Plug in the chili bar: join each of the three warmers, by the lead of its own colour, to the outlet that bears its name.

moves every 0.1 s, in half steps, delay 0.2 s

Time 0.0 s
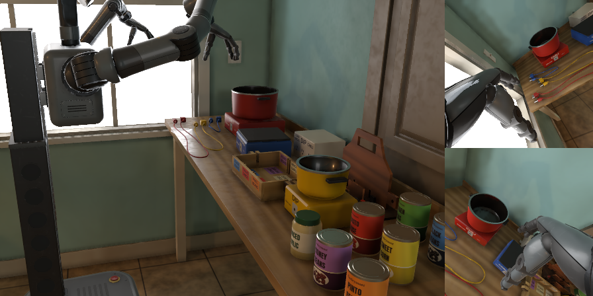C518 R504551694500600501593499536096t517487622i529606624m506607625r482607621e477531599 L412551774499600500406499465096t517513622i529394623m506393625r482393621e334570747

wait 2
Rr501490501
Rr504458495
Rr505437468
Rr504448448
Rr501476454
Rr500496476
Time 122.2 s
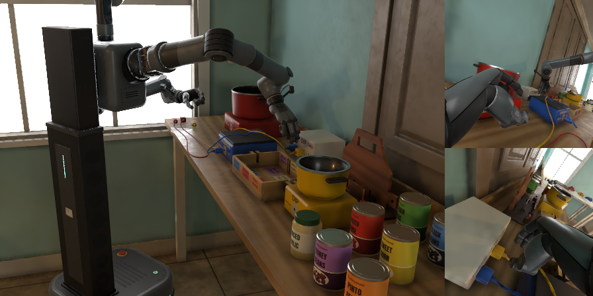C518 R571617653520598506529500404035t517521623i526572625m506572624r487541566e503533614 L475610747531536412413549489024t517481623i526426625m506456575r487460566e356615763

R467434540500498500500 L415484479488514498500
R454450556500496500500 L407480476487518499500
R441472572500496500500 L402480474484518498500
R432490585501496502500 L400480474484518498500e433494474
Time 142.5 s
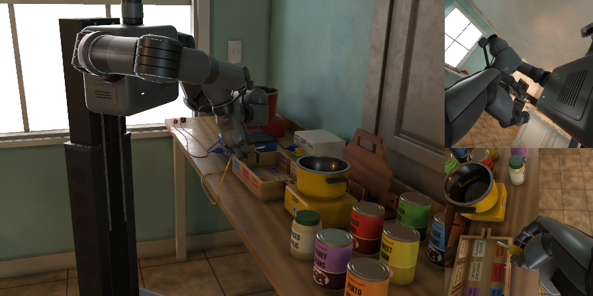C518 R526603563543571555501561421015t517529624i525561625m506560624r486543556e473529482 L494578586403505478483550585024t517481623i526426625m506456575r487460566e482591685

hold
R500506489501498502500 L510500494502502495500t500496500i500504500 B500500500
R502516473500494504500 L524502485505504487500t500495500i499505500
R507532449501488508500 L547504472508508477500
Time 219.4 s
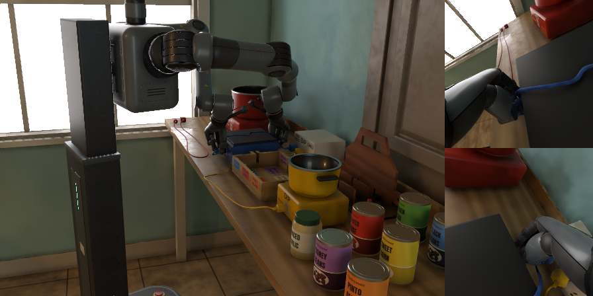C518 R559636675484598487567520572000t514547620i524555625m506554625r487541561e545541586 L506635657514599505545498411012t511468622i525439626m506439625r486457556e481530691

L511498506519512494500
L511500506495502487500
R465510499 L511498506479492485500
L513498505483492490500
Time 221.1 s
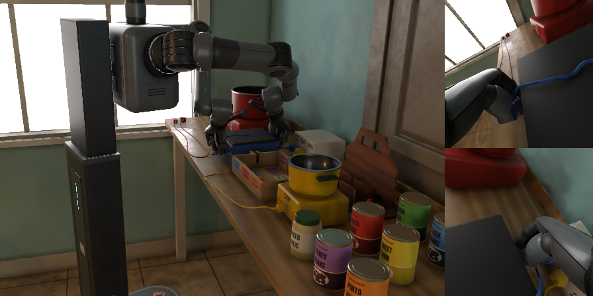C518 R559636675484598487566520572000t513548619i524554624m506556627r487541561e546541586 L506635657516598508545500411011t510467622i525439626m506439625r486457556e481531690

hold
Rm500497499
hold
hold
hold
hold
Rt505494502
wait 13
R473510503 L506498504501510493500
R483510505 L502498504501518493500e501488497
R491508510 L497498503501520493500
R498504512 L494500502502520495500
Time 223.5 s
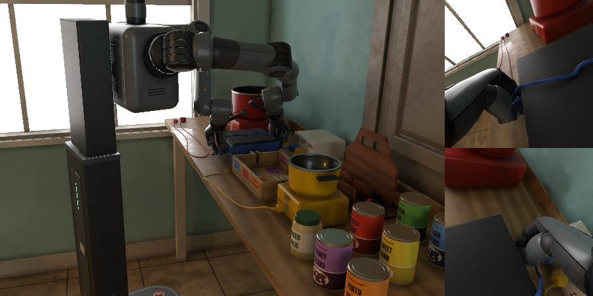C518 R559637675484598487566521572000t513548619i524554624m506556627r487541561e545541586 L506635657518598508541500409011t511467622i525439626m506440625r486457556e481530690

R501498513m500498499 L492500501502516495500
R505498511 L489502500501510497500
R505500507m500498499
Rm500498499 L493500499500504500500
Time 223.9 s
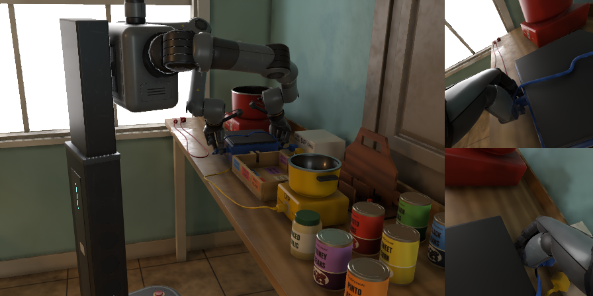C518 R560637677486598487567519572000t516543620i524553624m506554626r487541561e544542588 L506635657523597507531500405011t513468623i525438626m506441625r486457556e481528689

Rm500498499
Rt501491502i500498501m500501500r500499506
Rm500501500
Rt501493501i500498500m500501500
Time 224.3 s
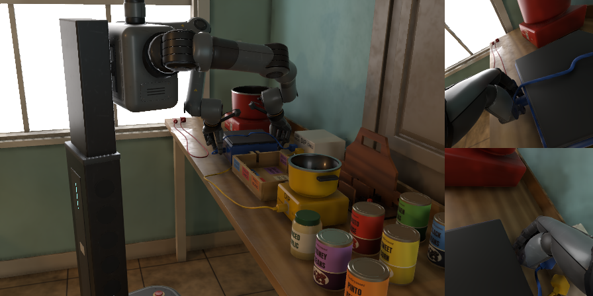C518 R561638678488598487567518572000t517541620i524553624m506552625r487541561e544542589 L505635657523597507530500405011t513467623i525438626m506442625r486457556e481528689

R500494500m500499499r500500501
R502486499t500499501m500499500
R502470499t499495501
R503450501t501516494i499490496m500490495r500500498
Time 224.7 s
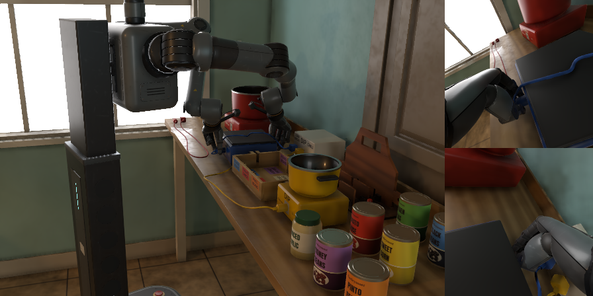C518 R561637678488598487567517572002t518533622i524551625m506552625r487540567e545541588 L505635657523597507530500405011t513467623i525438626m506441625r486457556e481528689

R503428501t505537480i498479489m500480487r500500497
R503410501t508547468i498473484m500476482r500500497
R503402501t507536477i498478487m500485489r500500497 L502500499500500500500
R503404501t505528483i499481489m500493495r500500497 L504500500500498500500
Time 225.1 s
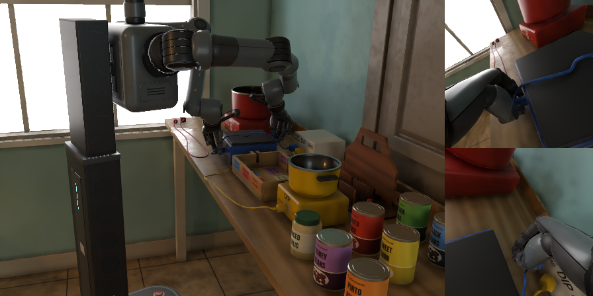C518 R562622678488599488567517572000t517542619i524549624m506540618r487540564e546533585 L505635657523597507530500405011t513467622i525438626m506441625r486457556e481528689

R502422499t504520488i499484492m500499500r500500497 L510500502500496500500
R502448499t502514492i499488494m500503502r500500497 L517500504501494502500
R502472499t501507496i499492497m500506504r500500497 L524500505
R503490501t500500499i500496499m500508506 L531500507500498500500
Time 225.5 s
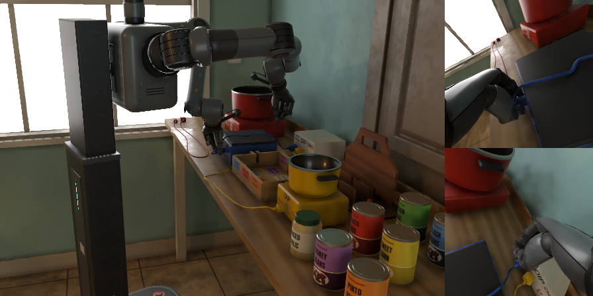C518 R562605678488599488567517572000t518544618i524550624m506538617r487540560e547525582 L506635657521597507533500406011t512467622i525439626m506441625r486457556e482529689

Rt498492502i500500501m500510507r500501497 L537500511499500498500
Rt498489502i500502501m500511506 L542500513
Rr500502499 L547502515
Ri500500499m500507503r500501502 L548502512
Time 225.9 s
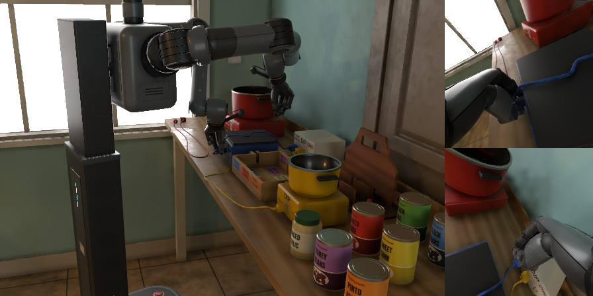C518 R561603678488599488567517572000t518541619i524552625m506542620r487541558e547524581 L507635658520598507535500406011t511467622i525439626m506441625r486457556e481529689

Rt502517494i499489495m500492496r500500503 L548500510
R509506501t506538480i498478488m500482488 L545502509
Rt508545470i498475484m500477483r500500499 L535500507500506496500
Rt506534478i498479488m500484488r500501497 L526500506501510493500
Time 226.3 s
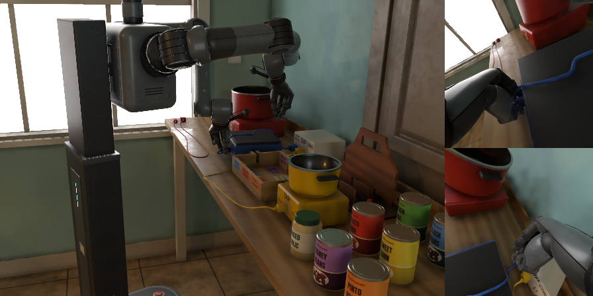C518 R561603678488599487567517572000t517539619i524548623m506546622r487542559e547524581 L512635659519598507535500406010t511467622i525439626m506440625r486457556e482529689

R505504502t505526484i499483491m500488492 L519500505501512493500
Rt499487505i500506503m500508505r500498508
Rt499490504r500498510
Ri500505502
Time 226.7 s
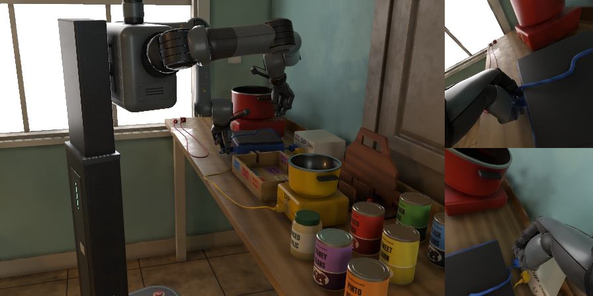C518 R562603678488599487567517572000t517544617i524549624m506545621r486543557e547524581 L513635660522597507530500405011t511467622i525439626m506441625r486457556e482528689

Ri500501500r500500503
Rt500498501m500501500
Ri500499499m500500499 L509500501500502500500
R503502501t501499501i500499500 L506500500
